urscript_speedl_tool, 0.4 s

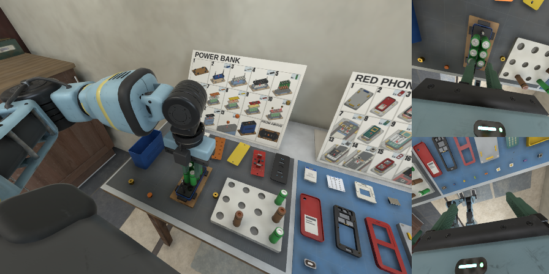R 389 237 -17, 0 100 0, 88 0 -47, 110. L -38 375 269, -1 100 0, 91 1 -41, 25. Base. Head 28 43. Camera 465, 0 68 73, 100 0 0

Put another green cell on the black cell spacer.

speedl(in_tool([0.000, 0.000, 0.000, 0.00, 0.00, 0.00]), a=5) # right
rq_move(0) # right
speedl(in_tool([0.002, 0.008, -0.043, 0.00, 0.00, 0.00]), a=5) # left
rq_move(197) # left
set_base([0.000, 0.000, 0.000])
set_head([0.00, 0.00])
